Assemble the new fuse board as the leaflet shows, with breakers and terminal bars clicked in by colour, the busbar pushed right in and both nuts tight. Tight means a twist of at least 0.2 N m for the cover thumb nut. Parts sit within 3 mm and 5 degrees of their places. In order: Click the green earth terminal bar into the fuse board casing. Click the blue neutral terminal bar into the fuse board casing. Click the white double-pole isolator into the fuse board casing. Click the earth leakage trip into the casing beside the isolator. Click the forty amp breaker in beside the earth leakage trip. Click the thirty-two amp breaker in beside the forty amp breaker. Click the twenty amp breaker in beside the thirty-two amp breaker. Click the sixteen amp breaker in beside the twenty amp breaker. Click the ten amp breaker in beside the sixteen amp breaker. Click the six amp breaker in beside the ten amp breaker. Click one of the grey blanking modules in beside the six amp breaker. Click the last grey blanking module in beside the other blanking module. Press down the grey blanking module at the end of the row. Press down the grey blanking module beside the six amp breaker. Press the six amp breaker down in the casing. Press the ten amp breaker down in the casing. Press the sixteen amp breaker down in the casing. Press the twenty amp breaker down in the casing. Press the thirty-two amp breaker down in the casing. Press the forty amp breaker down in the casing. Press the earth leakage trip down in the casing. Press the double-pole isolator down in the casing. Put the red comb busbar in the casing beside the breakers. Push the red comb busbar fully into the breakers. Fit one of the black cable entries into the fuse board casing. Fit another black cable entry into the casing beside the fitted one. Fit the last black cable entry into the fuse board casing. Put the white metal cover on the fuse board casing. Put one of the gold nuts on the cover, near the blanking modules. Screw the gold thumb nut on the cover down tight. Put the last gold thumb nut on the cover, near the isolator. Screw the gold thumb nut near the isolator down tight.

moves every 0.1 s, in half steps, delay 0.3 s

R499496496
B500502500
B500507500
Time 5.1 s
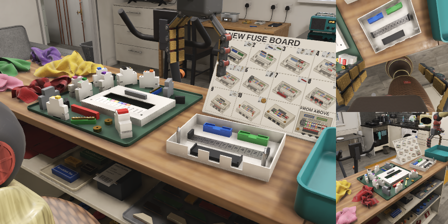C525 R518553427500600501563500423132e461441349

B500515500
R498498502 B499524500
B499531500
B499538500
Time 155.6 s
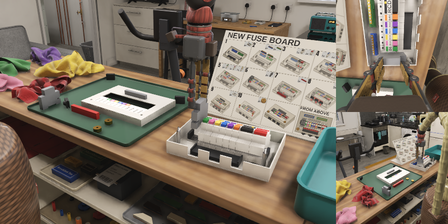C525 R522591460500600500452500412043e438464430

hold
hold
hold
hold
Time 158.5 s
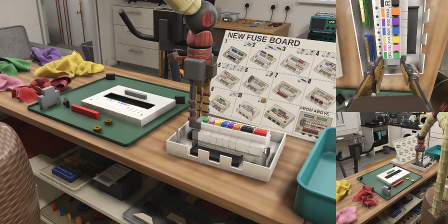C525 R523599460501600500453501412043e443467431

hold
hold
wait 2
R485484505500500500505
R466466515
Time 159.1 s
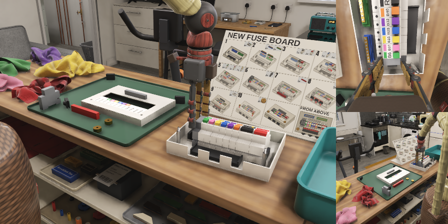C525 R523600460501600500452501412056e443468431

R435458533
R403464548
R380480560500502500500
R374488562
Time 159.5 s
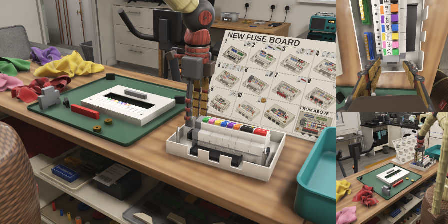C525 R516595463501600501452501412061e437463432

R376492563
R376494561500502502500
R376494561
R376494561
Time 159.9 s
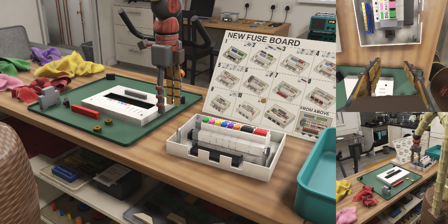C525 R495593474501600500451501413061e422455435

R376494561
R376494559502502502500
R376494559
R376494559
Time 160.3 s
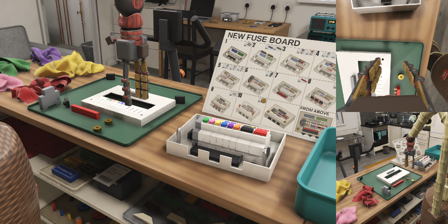C525 R470592487502600500450501413061e408451437

R376494561
R378494561502502502500
R378494561
R376494561
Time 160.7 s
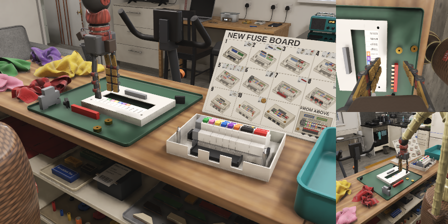C525 R444591499502600500450501414061e397449439

R376492561501502504500
R376492561
R387494555
R406496547
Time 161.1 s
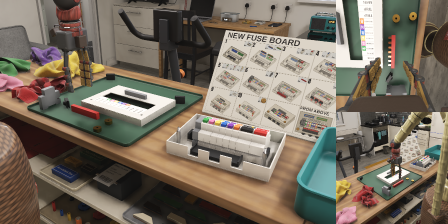C525 R419591511502600500449501414061e388448443

R436496531502502502500
R470494514
hold
R502496498
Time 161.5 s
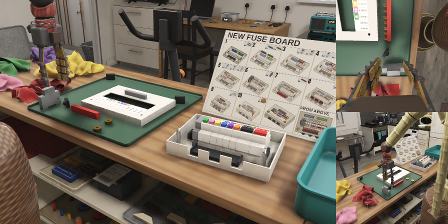C525 R397590523501600500448500415061e382449448

hold
hold
hold
hold
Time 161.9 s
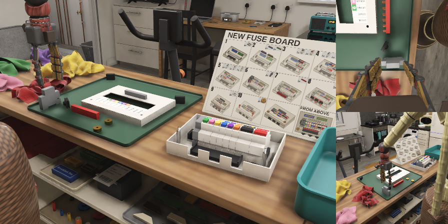C525 R396590523500600500447500415061e382449448

R501496494
hold
hold
R498498498
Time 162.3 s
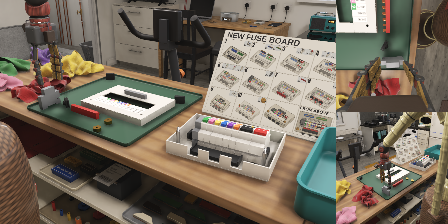C525 R396590523500600500447500415061e382449448

hold
R498502498
R499520496
R499542496
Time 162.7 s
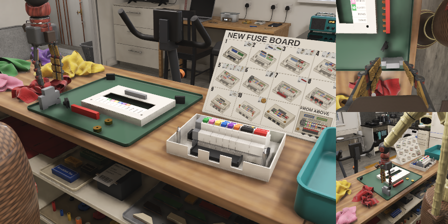C525 R396590523500600500447500415061e382449448

R499548496
R498538498500500500469
R498518498
R499506496
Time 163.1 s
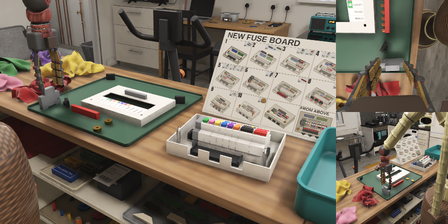C525 R396598523500600500447500415061e383452452

hold
hold
hold
hold
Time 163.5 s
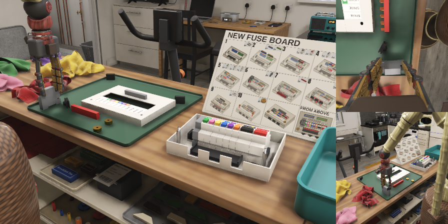C525 R396600523500600500447500415048e383453454

hold
hold
hold
R501492496
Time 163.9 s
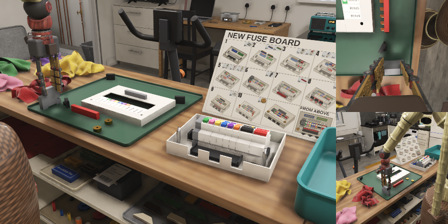C525 R396600523500600500447500415044e383453454

R506466493500496500500
R517436489502486500500
R549422474502462500500
R581428457500440500500
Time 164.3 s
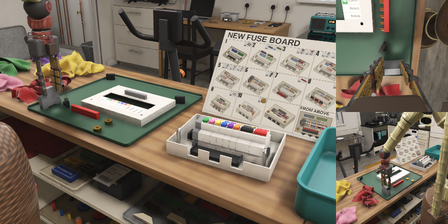C525 R396598523500600500448500415044e383452452

R607452444498422500500
R618478440498412500500
R621494437498408500500
R623498437498408498500
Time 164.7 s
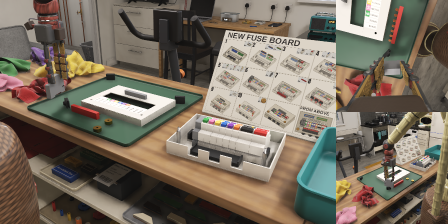C525 R410585516500600501483501401044e385446440

R621498437499408496500
R621498437498406498500
R621496435498406498500
R623498435498406498500
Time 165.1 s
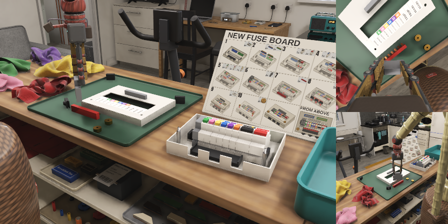C525 R435584504499600501545501411043e393446436

R624498437501408496500
R623500437500408498500
R623500437498408498500e566514500
R623500435498406498500e569516501
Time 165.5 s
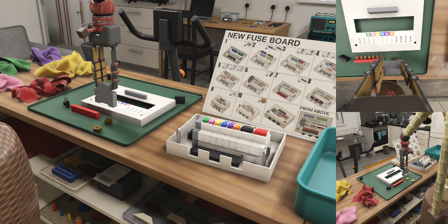C525 R460584491499600501590501457044e403448435

R623498437499406496500
R623500435501406496500
R623500435500408498500
R621502437500408498500
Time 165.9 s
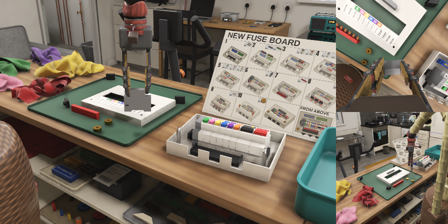C525 R485584479499600501598501521043e415451434

R615510442498414498500
R601520449499424496500
R563532465499450496500
R526534485501478496500
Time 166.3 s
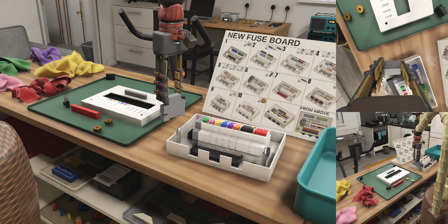C525 R509585467499600501566500575044e430457431

R500522498498494498500
R496506501
hold
hold
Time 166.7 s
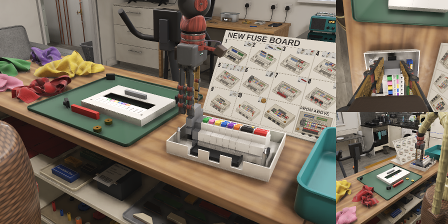C525 R518591463501600501548499588044e437462431

hold
hold
R500498498
R501500496500500498500
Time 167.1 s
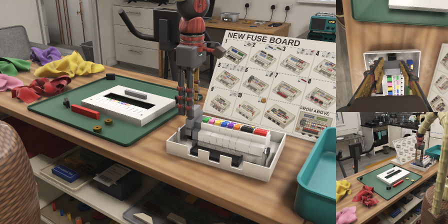C525 R518592463501600500548500588044e437462431

R501504496
R500508498
R500514500
R500516500
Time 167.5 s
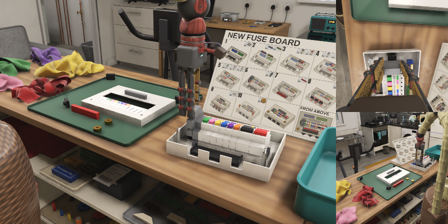C525 R518592462501600500548499588044e437462431

R498510500
hold
hold
hold
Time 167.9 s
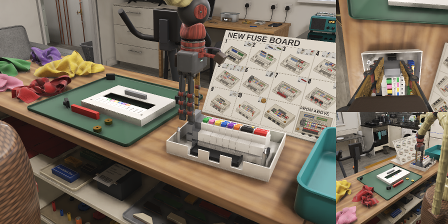C525 R518596462501600500548499588044e439464432

R498496498
R498502498
R498510498
R498520498
R498524500
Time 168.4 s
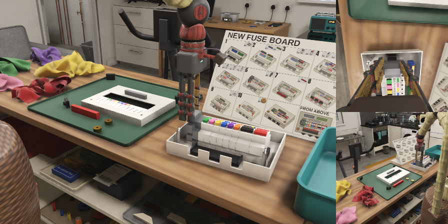C525 R518596462501600500548499588044e439464432

R498524500
R498528498
R498530498
hold
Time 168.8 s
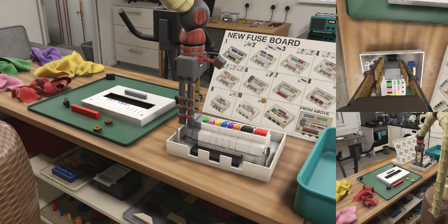C525 R518599462502600500548499588044e440465432

R498518498
R498508498
R498502500
R496500499
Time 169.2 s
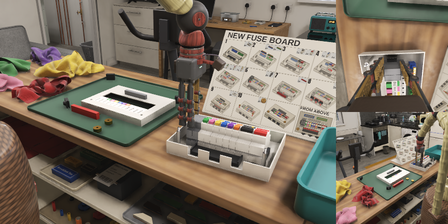C525 R518600462502600500548499588044e441466433

hold
hold
R496502499500498500512
hold
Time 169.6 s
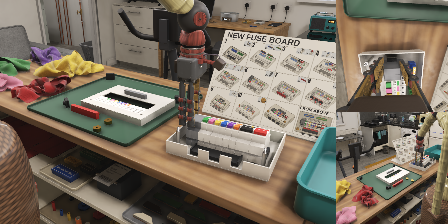C525 R519599462501600500548499588043e440466432

hold
hold
hold
hold
R497494497
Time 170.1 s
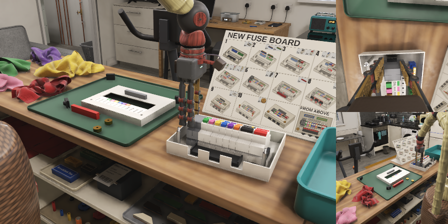C525 R518600462501600500548499588050e440466432

hold
R498482500
R498458500
R500444492501500504472
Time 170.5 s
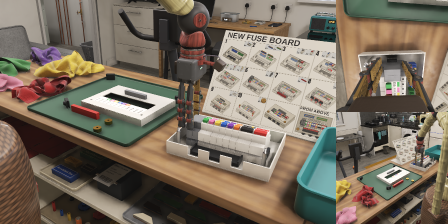C525 R518600462501600500548499588056e440466432

R499452477502502517500
R500476473503502521500
R502498484
R499512496
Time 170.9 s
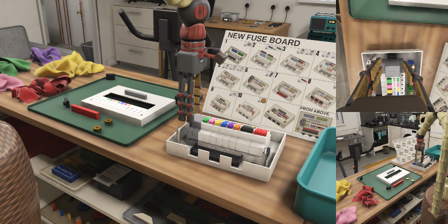C525 R518592461499600500548500588056e439463430

R496516501
R494522501
R496526499
R498524500
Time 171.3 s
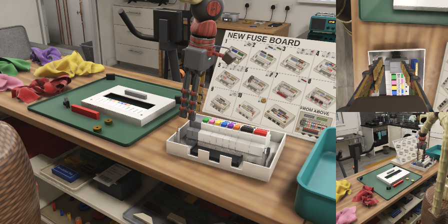C525 R519593458491600502548503588040e442465429

hold
R495514497
R493500494
R493488494
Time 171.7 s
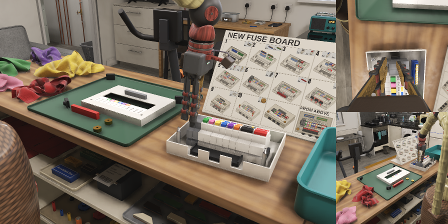C525 R519595459493600503548501588027e443466430

R495478495
R504476493
R520484486
R524500485
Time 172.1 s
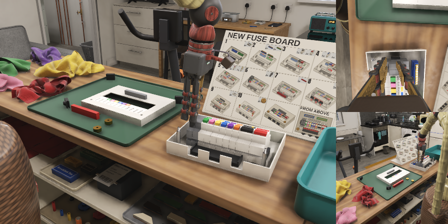C525 R519594458491600502548502588027e442465429

R514514491
R502522498
R496526501
R494522499
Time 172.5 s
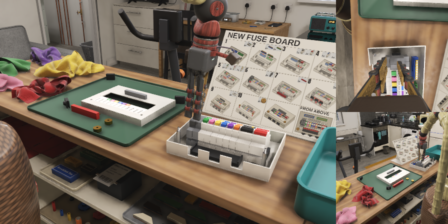C525 R523593456491600502548503588028e445467429

R493522496
R493514496
R493502496
R493488496
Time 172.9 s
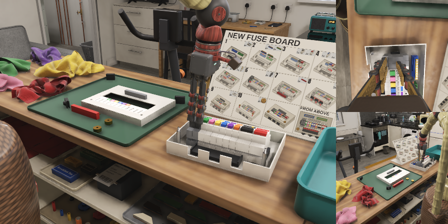C525 R523595457493600502548501588027e445468429

R493478496
R502476492
R518484485
R524500485
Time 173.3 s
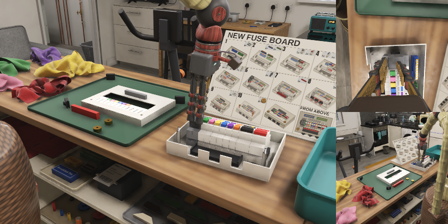C525 R523594456491600502548502588027e444467429

R516512491
R502522498
R496526501
R494524501
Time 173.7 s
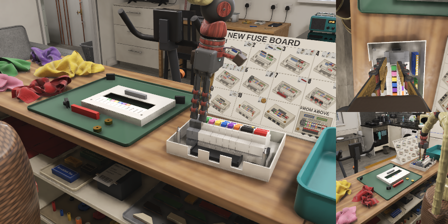C525 R527593454491600502548503588028e447469428

hold
R493516496
R493502496
R491490496
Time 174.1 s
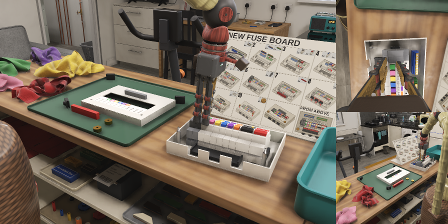C525 R527595454493600503548501588027e448469428

R491478496
R501476494
R519482488
R524500485
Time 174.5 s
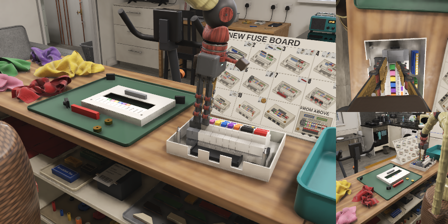C525 R527594454491600502548503588028e447469428

R514512491
R501522496
R496526501
R494524501
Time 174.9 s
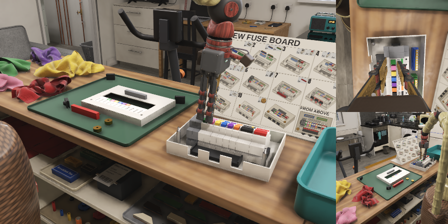C525 R530593452491600502548503588028e449470427

hold
R493516496
R493502496
R493490494
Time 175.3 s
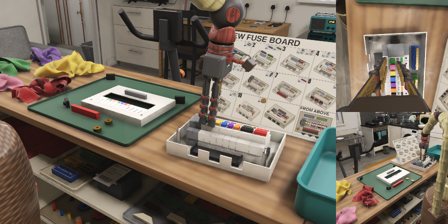C525 R531595452493600502548501588027e450471427

R493478496
R501476494
R517482487
R522500484
